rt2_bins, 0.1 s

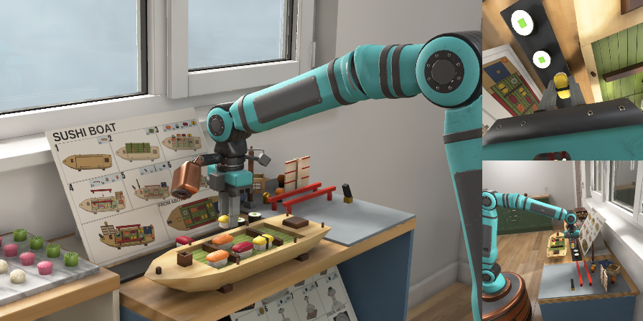R 756 88 51, 0 0 -100, -100 3 0, 24. Camera -448 1062 596, 74 -62 -25, -64 -77 2

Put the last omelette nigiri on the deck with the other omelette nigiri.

0 117 126 138 128 128 132 203
